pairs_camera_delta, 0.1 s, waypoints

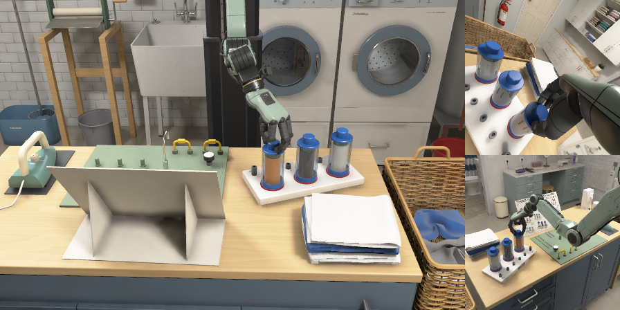R 123 -38 1400, 1 87 50, 64 38 -67, 42, tips 20 26 149, 30 87 150, 8 87 150, -13 49 79. Camera 1725, -2 -86 -51

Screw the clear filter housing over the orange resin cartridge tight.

position x=+0 y=+0 z=-1 rotation rx=+0.3 ry=-22.8 rz=-13.7 grip=+1 thumb thumb_x=+0 thumb_y=+0 thumb_z=+0 index index_x=+1 index_y=+0 index_z=+0 middle middle_x=+0 middle_y=+0 middle_z=+0 ring ring_x=+0 ring_y=+0 ring_z=+0
